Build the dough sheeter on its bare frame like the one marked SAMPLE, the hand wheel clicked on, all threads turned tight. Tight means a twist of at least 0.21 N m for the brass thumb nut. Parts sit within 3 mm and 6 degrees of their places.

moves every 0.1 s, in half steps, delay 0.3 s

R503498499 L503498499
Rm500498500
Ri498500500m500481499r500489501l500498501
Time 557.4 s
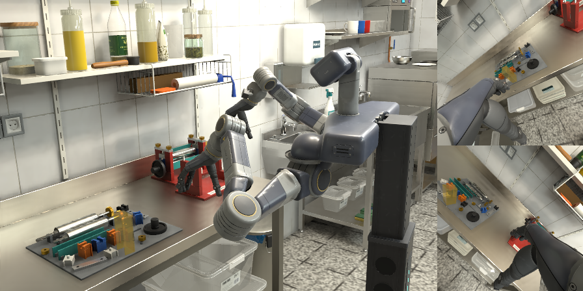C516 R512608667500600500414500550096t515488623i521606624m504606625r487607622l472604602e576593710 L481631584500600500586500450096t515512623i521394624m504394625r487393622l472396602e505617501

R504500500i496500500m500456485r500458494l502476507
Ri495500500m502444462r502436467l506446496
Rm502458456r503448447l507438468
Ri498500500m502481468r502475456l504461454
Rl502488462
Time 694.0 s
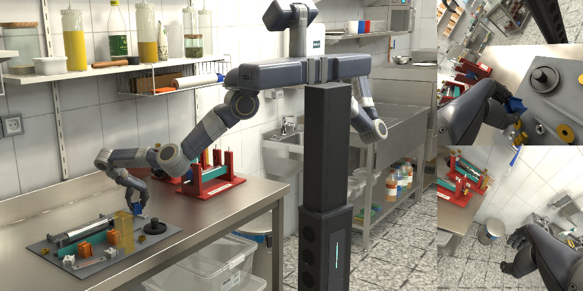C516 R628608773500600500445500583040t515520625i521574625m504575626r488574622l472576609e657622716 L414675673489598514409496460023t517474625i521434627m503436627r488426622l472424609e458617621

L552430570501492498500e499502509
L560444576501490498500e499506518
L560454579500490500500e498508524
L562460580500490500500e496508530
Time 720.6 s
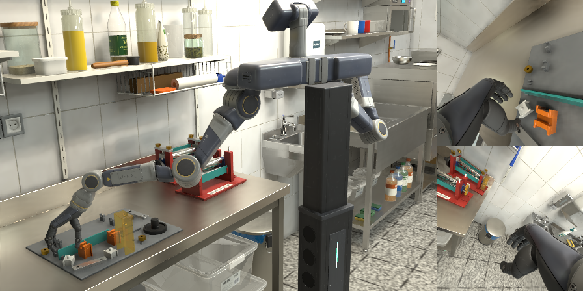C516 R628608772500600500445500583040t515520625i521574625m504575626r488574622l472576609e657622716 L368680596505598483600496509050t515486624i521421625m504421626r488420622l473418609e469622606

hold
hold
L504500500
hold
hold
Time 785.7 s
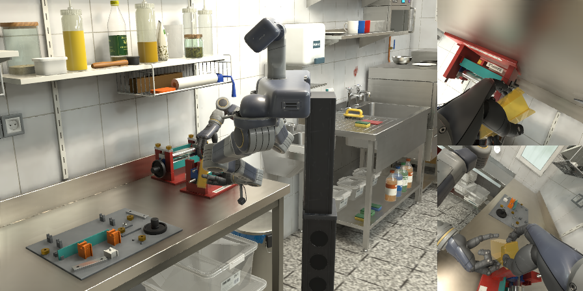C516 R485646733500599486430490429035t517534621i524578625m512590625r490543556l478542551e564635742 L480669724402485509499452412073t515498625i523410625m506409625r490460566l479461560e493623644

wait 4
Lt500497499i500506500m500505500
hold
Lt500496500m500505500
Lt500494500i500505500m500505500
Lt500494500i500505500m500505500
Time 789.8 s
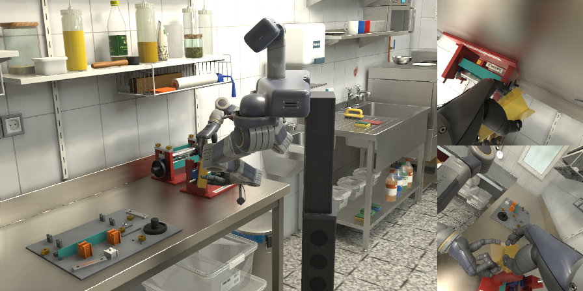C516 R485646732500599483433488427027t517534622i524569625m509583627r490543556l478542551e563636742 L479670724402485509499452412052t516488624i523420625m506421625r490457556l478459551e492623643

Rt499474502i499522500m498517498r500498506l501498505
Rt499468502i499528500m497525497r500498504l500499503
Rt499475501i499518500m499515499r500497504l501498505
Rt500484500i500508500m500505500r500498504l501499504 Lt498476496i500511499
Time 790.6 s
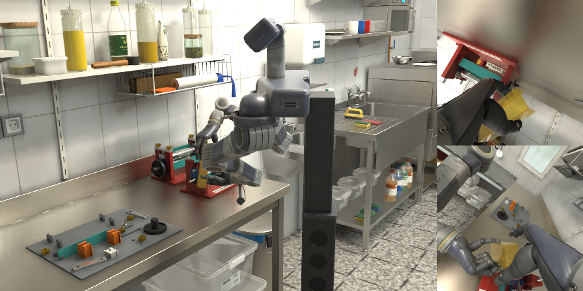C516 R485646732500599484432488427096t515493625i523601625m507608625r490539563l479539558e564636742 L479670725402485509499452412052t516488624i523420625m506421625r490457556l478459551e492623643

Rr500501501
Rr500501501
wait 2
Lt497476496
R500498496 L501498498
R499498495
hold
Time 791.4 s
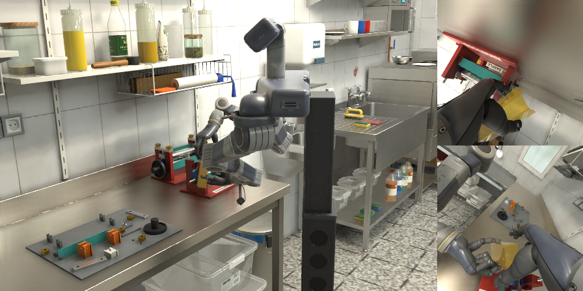C516 R485646732500599484432488427096t515491624i523602625m506603625r490540566l479539560e564636741 L479670724402485509499453412052t516488624i524420625m506421625r490457556l478459551e492623643

R501500498
hold
R503496502
R504488516
R504476525
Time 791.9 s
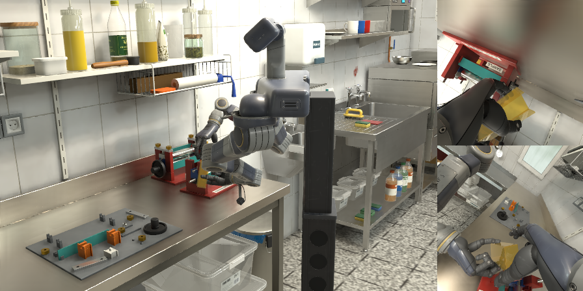C516 R485646732500599484432488427096t515491624i523602625m506603625r490540566l479539560e563636742 L479669724402485509499453412052t515488624i524420625m506420625r490457556l478459551e492623643

R502458513
R499446495503498499500 L502496497
R490446478506496501500e484466528 L502490485
R480452463509496501500 L501486475501504498500
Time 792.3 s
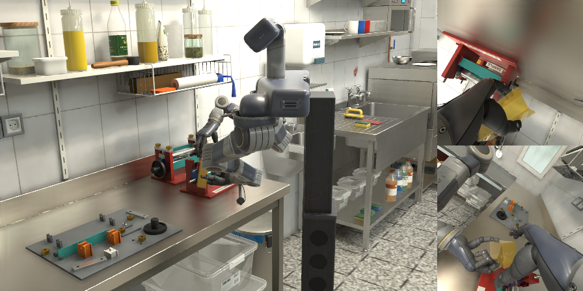C516 R485644735500599484432488427096t515491624i523602625m506603625r490540566l479539560e563634743 L479669724402485509499453412052t515488624i524420625m506420625r490457556l478459551e492623643

R475466451511494502500 L498484471508512493500
R472480444513492501500 L494484474513518489500t503477497m500511498
R470490443513492501500 L494484478516520488500
R472498449512494500500 L495486481516522488500
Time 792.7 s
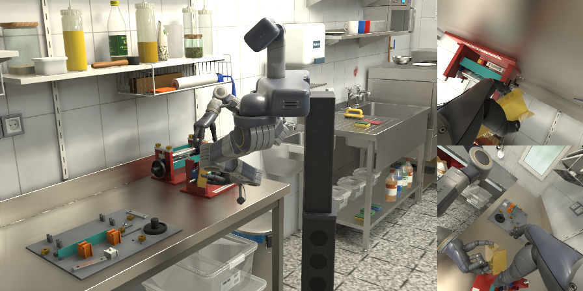C516 R483633732500599488434491425096t515491624i523602625m506603625r490540566l479539560e559627749 L479668722402485511498453412052t511487624i524420626m506419625r490457556l478459551e489622642

R478500457509494501500e472486512 L496488484516524488500t504477497
R486498469506496501500 L496488484517522487500
R494498483503498502500 L496488484517522487500
L496488484517522487500
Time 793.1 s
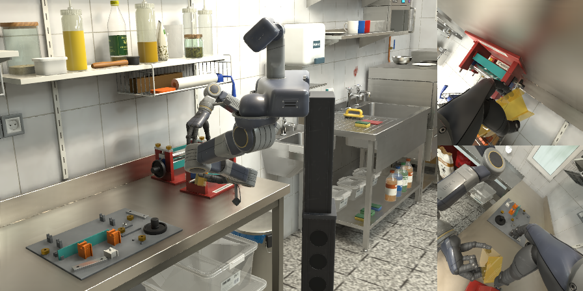C516 R476630721501600497438498421096t515491624i523602625m506603625r490540566l479539560e551624753 L478665718403492524480464409052t512487624i524420626m507419625r490457556l478459551e476620634

L494488483516522488500e464482463
L494490483516522488500t504477496e467480462
L496490484517522487500e469484461
L495490485516520488500
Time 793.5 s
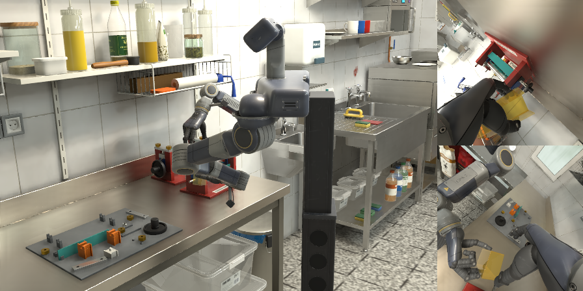C516 R473630718500600500440500420096t515491624i523602625m506603625r490540566l479539560e548622754 L477663716408498540461478410052t513487624i524420626m507419625r490457556l478459551e466618624

L496492486512518491500
L497492489508514493500
hold
hold
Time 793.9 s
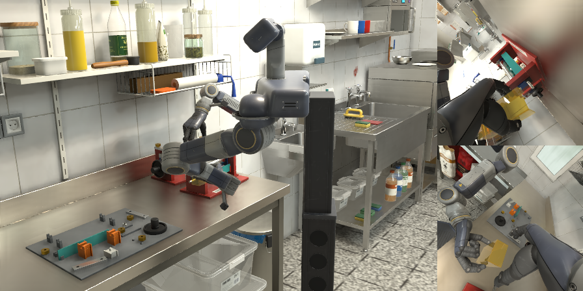C516 R473630718500600500440500420096t515491624i523602625m506603625r490540566l479539560e548622754 L476662713416501554446493416052t515487624i524420626m507419625r490457556l478459551e460615616

hold
hold
hold
hold
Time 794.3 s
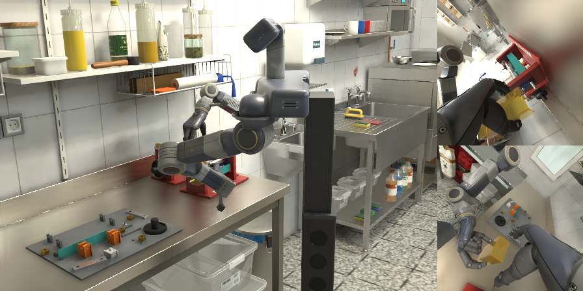C516 R473630718500600500440500420096t515491624i523602625m506603625r490540566l479539560e548622754 L475661712420501560440498420052t516487624i524420626m507420625r490457556l478459551e458613613

L501498494
L501496491
L502496492
hold
L502498497
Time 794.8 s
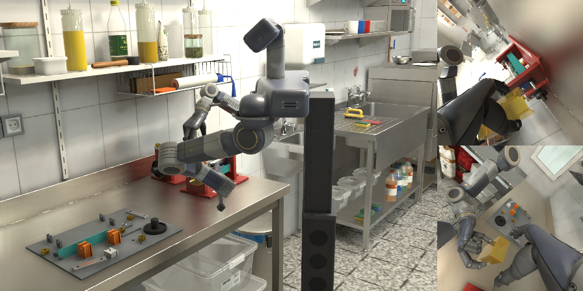C516 R473630718500600500440500420096t515491624i523602625m506603625r490540566l479539560e548622754 L475661712420501559441497420052t516487624i524420626m507420625r490457556l478459551e458613613

hold
Rt500502500i500498500m500498500
R502500489497502501500t500506500i500490500m500490500
R500502479i500490500m500489500
R502508476496502500500t500505500i500496500m500495500
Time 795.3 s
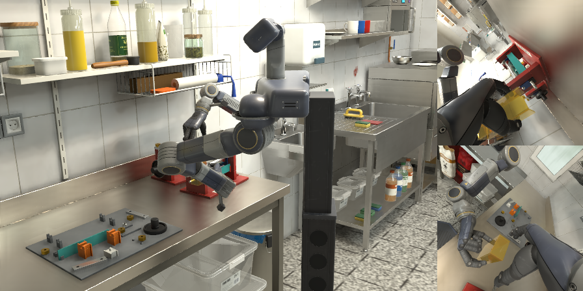C516 R473630718500600500440500420096t515492624i523602625m506602625r490540566l479539560e548622754 L475660711420501559441497420052t516487624i524420626m507420625r490457556l478459551e457613612

R501512478t500505500i500498500m500497500
R501518487497502501500t500505501i500498500m500498500
R502522492t500502500i501500500m500499500
R504524498t500505500i500499500m500498500
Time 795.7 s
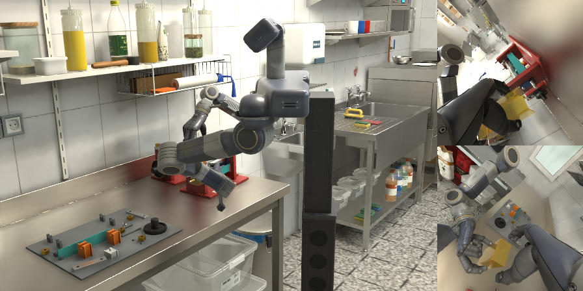C516 R473632714500600497439498421080t515498624i523593626m506593625r490540566l479539560e548624753 L475660711420501559441497420052t516487624i524420626m507420625r490457556l478459551e457613612

R502524497t500499500m500499500
R502516497t500504500i500498500m500497500
Rt499499500i500499500m500501500
Rm500501500
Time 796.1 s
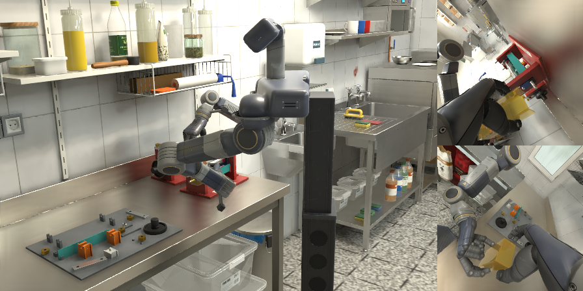C516 R473637713500600496438497421073t516503625i524592626m506591625r490540566l479539560e549628751 L475660711420501559441497420052t516487624i524420626m507420625r490457556l478459551e457613612

Ri500501500
Rt500501500i500499500m500498500
Rt500504500i500496500m500495500
hold
Rt500504500i500496500m500495500
Rt500504500i500496500m500495500
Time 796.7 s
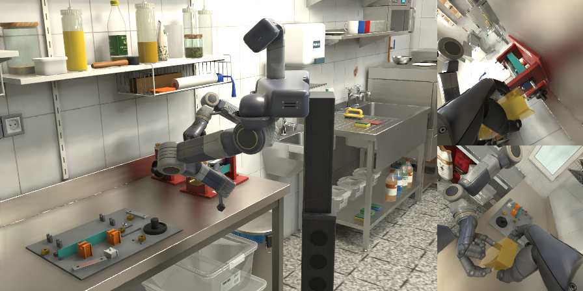C516 R473638713500600497438497421073t515503625i524591626m506591625r490540566l479539560e550629750 L475660711420501559441497420052t516487624i524420626m507420625r490457556l478459551e457613612

Ri500496500m500495500
Rt500504500i500496500m500495500
Rt500504500i500496500m500495500
Rt500504500i500495500m500501500
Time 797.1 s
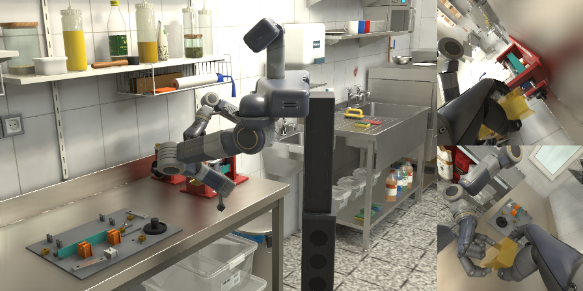C516 R473638713500600497438497421063t515508625i523586626m506584625r490540566l479539560e550629750 L475660711420501559441497420052t516487624i524420626m507420625r490457556l478459551e457613612

Rt500499500i500495500m500501500
Rt500501500i500499500m500498500
Rt501510499i500496499m500493499r500500498l500500499
Rt501520498i499492499m500490498r500500497l501500497 L501498498503500499500
Rt501523497i499490499m500489498
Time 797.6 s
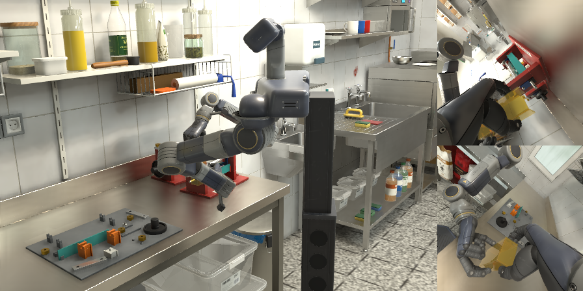C516 R473638713500600497438497421056t515510625i524581626m506582626r490540566l479539560e550629750 L475660711420501559441497420052t515487624i524420626m507419625r490457556l478459551e457613612

Rm500489497r500500497 L502498497
Rt501522496i499488498m500487497r500500497l501500497 L502498497500500500500
hold
Rr500500497
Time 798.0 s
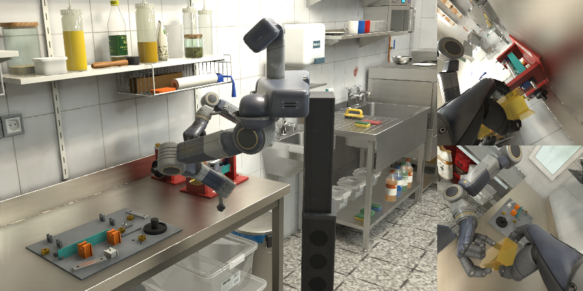C516 R473638713500600497438497421053t515512624i523580625m506580625r490540563l479539557e550629750 L475660711420501559441498420052t515487624i524420626m507419625r490457556l478459551e457613612

Ri499489499r500500497l500500498
Lt503479497i498511499m499510498
Lt501491499i499505499m500504499
Rr499501498l500501498 Lt500501500i500499500m500499500
Lt500502500i501498500m500498500
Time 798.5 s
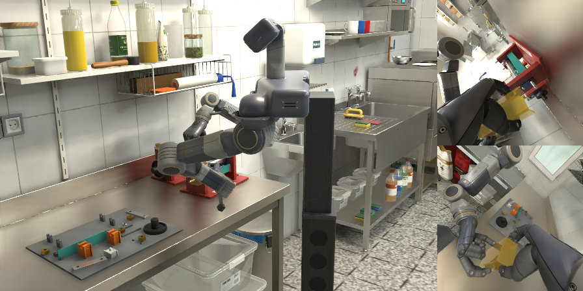C516 R473638713500600497438497421053t515512624i523580625m507580625r491540559l479539554e550629750 L475660711420501559441498420052t515487624i524420626m507419625r490457556l478459551e457613612

Lt500503500i500497500m500497500
Lt500504500i500497500m500497500
Rt502523497r500502499l500501499 Lt500509500i500492500m500492500r500502502l500501502
Lt500510500i500490500m500491500r500501504l501502505
Lt500507500r500503505l500501504
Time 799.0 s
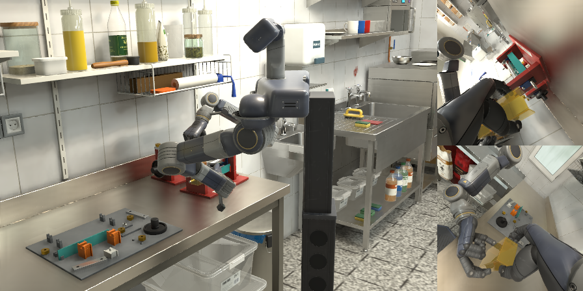C516 R473638713500600497438497421053t515512624i523580625m507580625r490541557l479540552e550629750 L475660711420501559441498420058t515490624i524417626m507416625r490457556l478459551e457613612

Li499497500m499497500r500501506
Ll500500502
L514498487r500499503
L533498475r500500502
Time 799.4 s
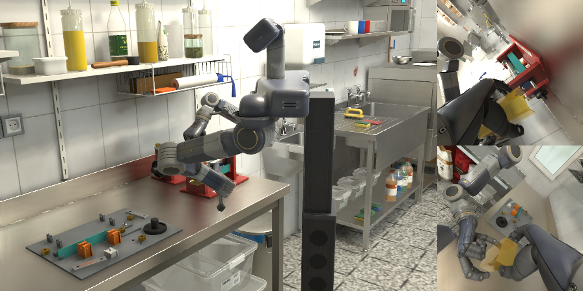C516 R473638713500600497438497421053t515512624i523580625m507580625r490542556l478541551e550629750 L475660711420501559441498420077t515500625i524407626m507407625r490460561l478460555e457613612

L544498452r500500502l501500502
L547494428e496508479
L528488412500498500500e486496464
L498484404500494500500l500500501e480490447
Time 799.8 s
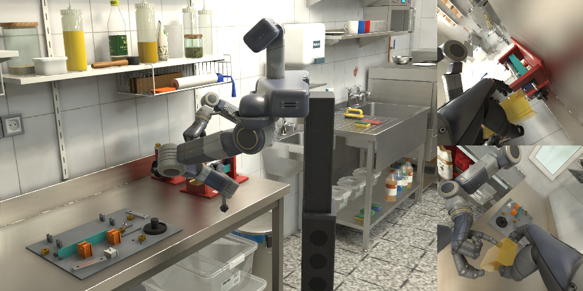C516 R473638713500600497438497421053t515512624i523580625m507580625r490542556l478541551e550629750 L479660708420501560440498420078t515500624i523407626m506407625r490460565l478460557e457614612

L460484417499482497500e480490440
L431486436500472493500e484490444
L418488454498466492500l500501501e489492452
L415488462498462492500e492494458
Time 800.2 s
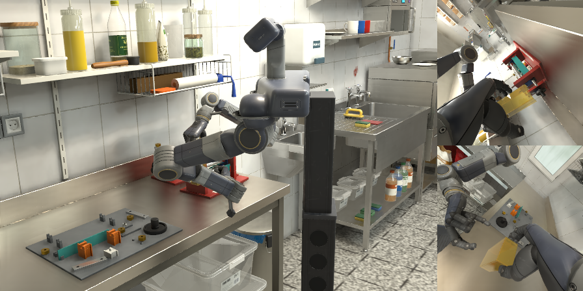C516 R473638713500600497438497421053t515512624i523580625m507580625r490542556l478541551e550629749 L482658689418502557443498418078t515500624i523407626m506407625r490460566l479460559e455614604

L417490463499462490500e494496462
L420490458499464490500e495496460
L423490453499464490500e496496459
L423492449499464490500e498496460
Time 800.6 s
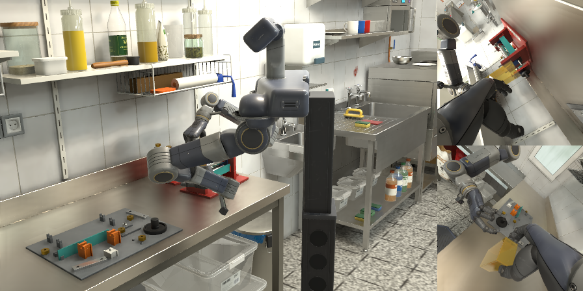C516 R473638713500600497438497421053t515512624i523580625m507580625r490542556l478541551e550629749 L464656679406508534466500406078t515500624i523407626m506407625r490460566l478461560e452613593

L427494446500464488500e498494460
L431494444498464487500
L435494437499464486500
L440494433501466487500
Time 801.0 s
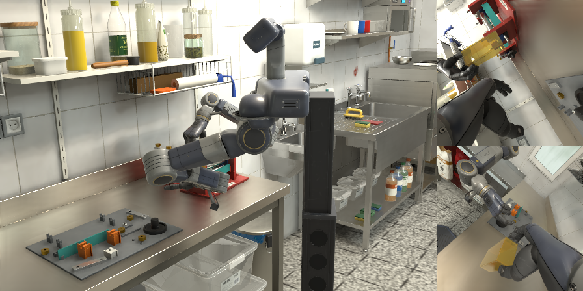C516 R473638713500600497438497421053t515512624i523580625m507580625r490542556l478541551e550629749 L446655668402516508492501400078t515500624i523407626m506407625r490460566l478461560e451612584

L443494430501466487500e505492456
L447496428502466485500e506492457
L452496423502466485500e508492454
L456496421500466484500e509492452
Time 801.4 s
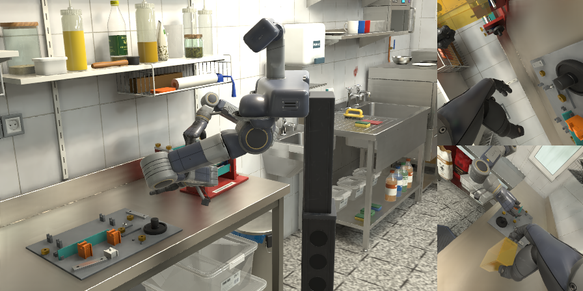C516 R473638713500600497438497421053t515512624i523580625m507580625r490542556l478541551e550629749 L432654654405527482518500402078t515500624i523407626m506407625r490460566l478461560e451611574

L459496419503466483500e512492451
L465496417504468481500e516490449
L470496416504468481500e518492448
L476496414506468482500e521492448
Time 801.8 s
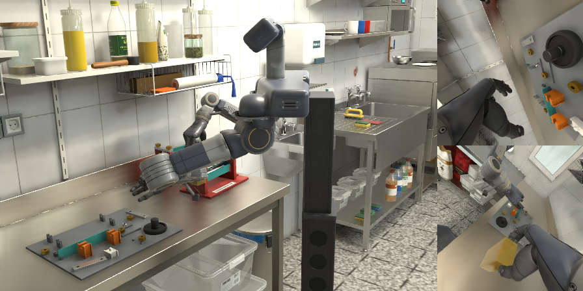C516 R473638713500600497438497421053t515512624i523580625m507580625r490542556l478541551e550629749 L421654636417538459543496410078t515500624i523407626m506407625r490460566l478461560e453609564

L480496415507468481500
L486496413508470482500
L490496413509470480500
L497494413511470481500e534488446
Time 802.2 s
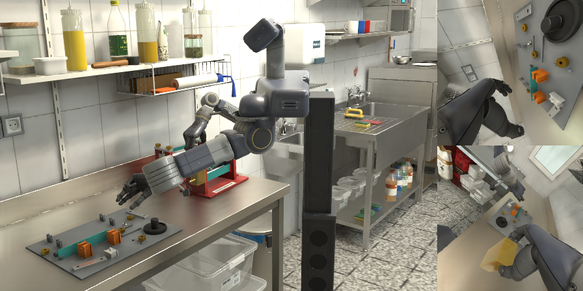C516 R473638713500600497438497421053t515512624i523580625m507580625r490542556l478541551e550629749 L415654618435550443562492422078t515500624i523407626m506407625r490460566l478461560e457607552

L502492413511470481500
L506492413514472480500
L511490414517472480500
L517488415518472481500
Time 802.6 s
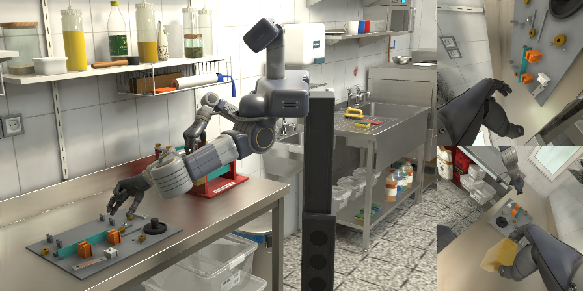C516 R473638713500600497438497421053t515512624i523580625m507580625r490542556l478541551e550629749 L414654598458563435577487437078t515500624i523407626m506407625r490460566l478461560e464605540

L520486417517474482500e557490450
L525484417519476483500
L533480420523476484500
L539476421525476485500
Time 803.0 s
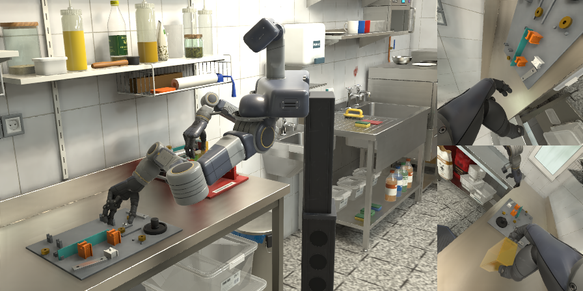C516 R473638713500600497438497421053t515512624i523580625m507580625r490542556l478541551e550629749 L417652580482576437586481452078t515500624i523407626m506407625r490460566l478461560e475605528

L544472421526478487500
L547468423529478489500e594498466
L555462425532480493500
L561456427532482498500
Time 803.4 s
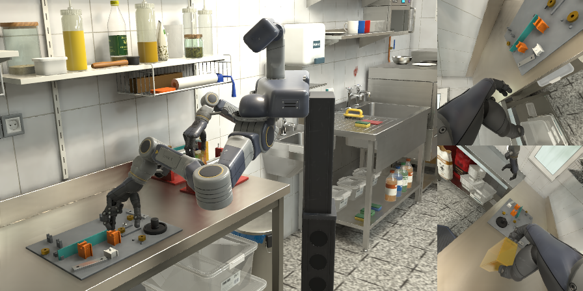C516 R473638713500600497438497421053t515512624i523580625m507580625r490542556l478541551e550629749 L425648563502587450591478464078t515500624i523407626m506407625r490460566l478461560e491604517

L568452431532484500500
L575446435530486504500
L575444442527488509500e589564526
L575444451523492511500e535618551
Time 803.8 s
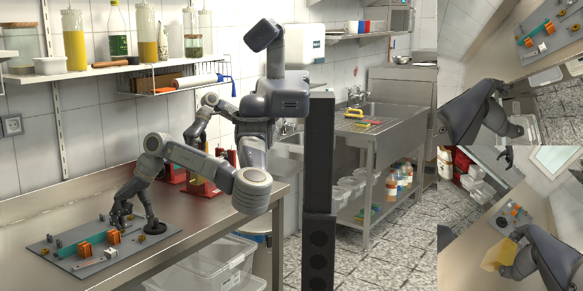C516 R473638713500600497438497421053t515512624i523580625m507580625r490542556l478541551e550629749 L437640548511596473594482473078t515500624i523407626m506407625r490460566l478461560e515605511

Rt500523496i500489498m499488497r500501500l500501500 L570450460519494511500e497620556
L562458469516494509500e486584545
L546472480510496506500e487546527
L524488491e491518511
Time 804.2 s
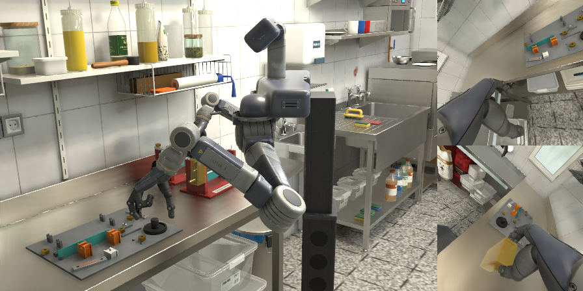C516 R474638713500600497438497421053t515512624i523580625m507580625r490542556l478541551e550629749 L453628536504600493597494478078t515500624i523407626m506407625r490460566l478461560e533620517

hold
L502500501501500498500
hold
B500500495
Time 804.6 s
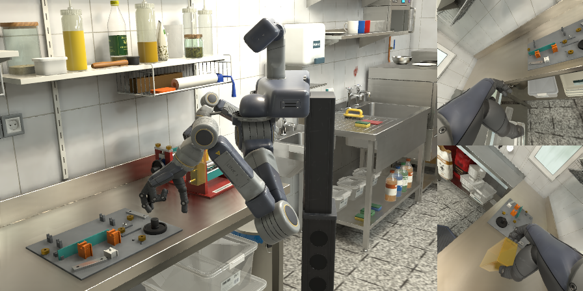C516 R473638713500600497438497421053t514512624i524579625m506580625r490543556l478542551e550629750 L460623533500600500598500480078t515500624i523407626m506407625r490460566l478461560e531632524

Rt502523496i499490499 B500500482
B499500464
L502498501 B499499449
B499499441
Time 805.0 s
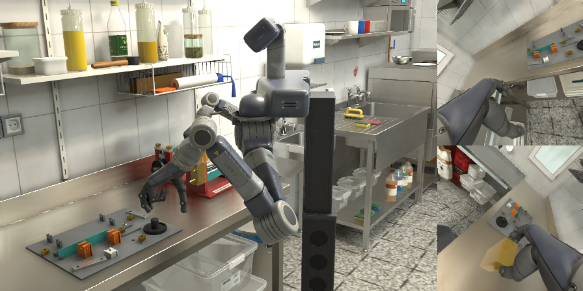C516 R474638714500600497438497422053t514512624i524579625m506580625r490543556l478542551e551629749 L459623534501600500598500479078t515500624i523407626m506407625r490460566l478461560e530632524

B499500441
B498500449
B499500464
B500500483
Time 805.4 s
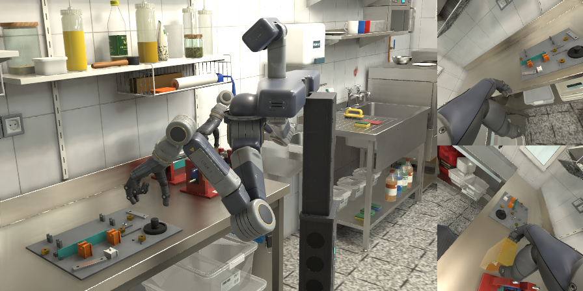C516 R488638725499600497426497433053t515512624i524580625m506580625r490543556l478542551e567629749 L445623550501600500593500464078t515500624i523407626m506407625r490460566l478461560e516632528

hold
hold
hold
hold
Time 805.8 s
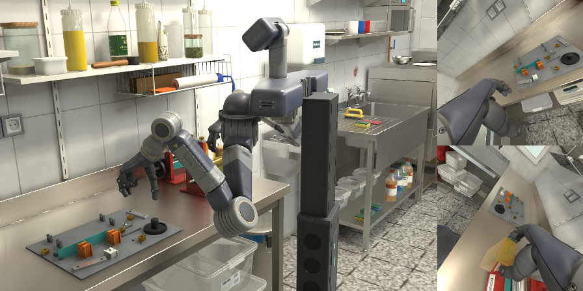C516 R498638730499600497420497440053t515512624i524580625m506580625r490543556l478542551e581629746 L439623560501600500589499455078t515500624i523407626m506407625r490460566l478461560e505632533

hold
R532490484500504500500
R563480472498510499500
R586476483498520499500
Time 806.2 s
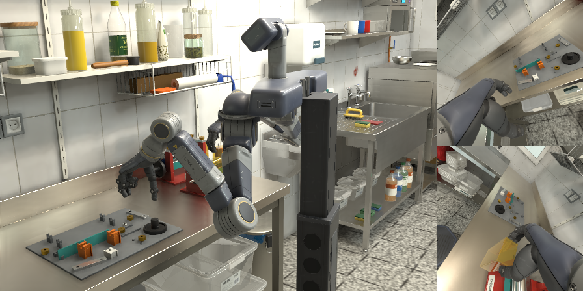C516 R497638730499600497421497439053t515512624i524580625m506580625r490543556l478542551e581629746 L438623559501600500590499456078t515500624i523407626m506407625r490460566l478461560e505632532

R596480510497528498500e577512443
R594488541495532497500e575510439
R582498566495534497500e558508444
R567504580495536497500e528518456
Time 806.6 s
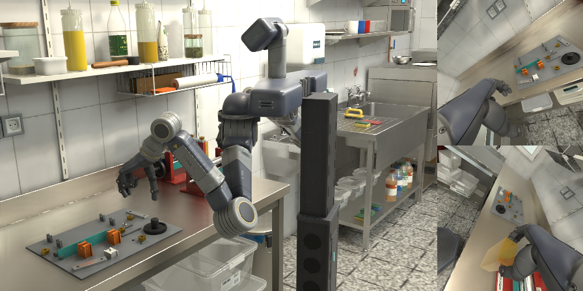C516 R511635727499600496414497448053t515512624i524580625m506580625r490543556l478542551e589632740 L438623559501600500590499456078t515500624i523407626m506407625r490460566l478461560e505632532

R554508587495536497500e499532469
R542512587494536499500t503523497i499489499e485528482
R535514587496536500500e489516491
R530516587497538498500e494506499
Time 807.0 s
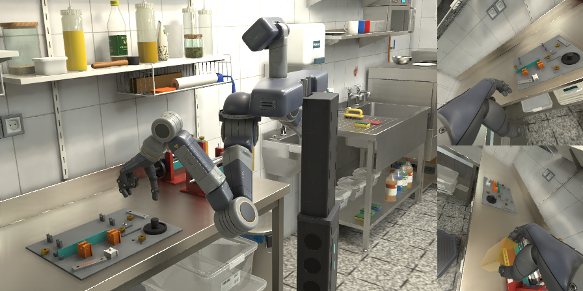C516 R527634741498600493404497473053t515512624i524580625m506580625r490543556l478542551e601635728 L439623559501600500590500456078t515500624i523407626m506407625r490460566l478461560e505632533

R525516589497538498500e500498504
R519518587496536500500e499492509
R513520589496536500500e498492511
R508522590497538501500t500523496e491494516
